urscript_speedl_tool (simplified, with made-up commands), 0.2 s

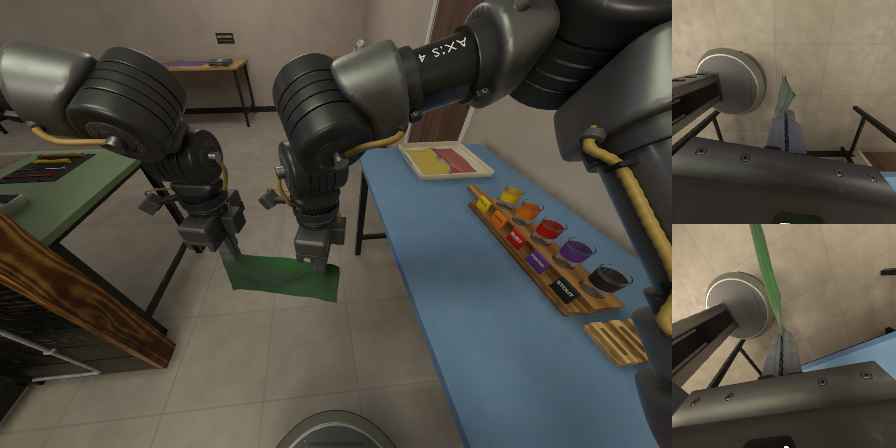R -30 349 263, 0 100 0, 13 0 99, 2. L -207 349 288, 0 100 0, 13 0 99, 2. Base. Head 0 43. Camera 1344, 0 68 73, 100 0 0

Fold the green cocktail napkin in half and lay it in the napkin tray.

right: speedl(in_tool([0.000, 0.000, 0.000, 0.00, 0.00, 0.00]), a=5)
right: rq_move(254)
left: speedl(in_tool([0.000, 0.000, 0.000, 0.00, 0.00, 0.00]), a=5)
left: rq_move(246)
set_base([0.106, 0.000, -0.01])
set_head([0.00, 0.00])
